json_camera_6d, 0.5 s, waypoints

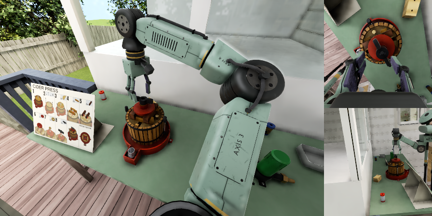R -92 -63 508, 0 76 65, 73 -44 52, 66. Base. Head 22 40. Camera 1354, 0 -77 -64
{"arm": {"position": [-0.092, -0.063, 0.508], "rotation": [-0.685, -0.472, 0.555, 0.728, -0.441, 0.525], "gripper": 0.066}, "base": [0.000, 0.000, 0.000], "head": [0.385, 0.697]}

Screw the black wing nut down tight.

{"arm": {"position": [-0.123, -0.023, 0.431], "rotation": [-0.685, -0.471, 0.555, 0.728, -0.441, 0.525], "gripper": 0.066}, "base": [0.000, 0.000, 0.000], "head": [0.382, 0.697]}
